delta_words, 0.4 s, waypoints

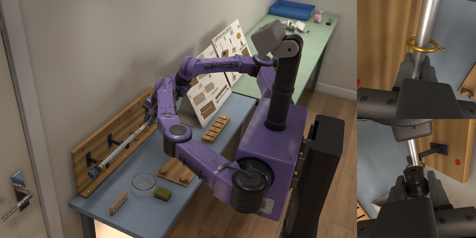R -8 863 1450, -41 88 22, -79 -47 40, 39. L -93 928 1360, -33 93 17, 82 37 -43, 17. Base. Camera 1073, 2 55 83, 100 -4 0

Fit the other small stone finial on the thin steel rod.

R right 6 down 21 away 39 close 38 L down 2 tipaway 0 close 16
